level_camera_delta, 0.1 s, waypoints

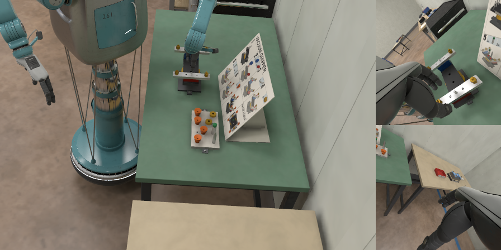R -422 1045 1119, 0 100 0, 66 0 -75, 96, tips 15 -12 123, 21 106 124, 4 106 125. L 107 1150 1458, 0 100 0, 12 0 -99, 46, tips 15 -16 124, 21 -78 125, 4 -77 125. Base. Camera 2198, 6 72 69, 100 -8 0

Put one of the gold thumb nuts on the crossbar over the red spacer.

R500500499500500500500 L500501499500500500501t499499500i500500500m500500500 B512477518
